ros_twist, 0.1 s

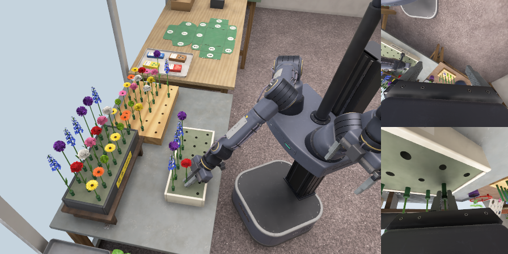R 640 22 835, 66 -2 -75, 2 100 -1, 13. L 301 371 1234, 19 0 -98, 0 100 0, 110. Base. Camera 865 609 1914, -25 -61 -75, -93 37 1

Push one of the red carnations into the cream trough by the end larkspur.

right_twist: {linear: {x: -0.003, y: 0.001, z: -0.030}, angular: {x: 0.00, y: 0.00, z: 0.00}}
right_gripper: {position: 0.013}
left_twist: {linear: {x: 0.000, y: 0.000, z: 0.000}, angular: {x: 0.00, y: 0.00, z: 0.00}}
left_gripper: {position: 0.110}
cmd_vel: {linear: {x: 0.000, y: 0.000}, angular: {z: 0.00}}
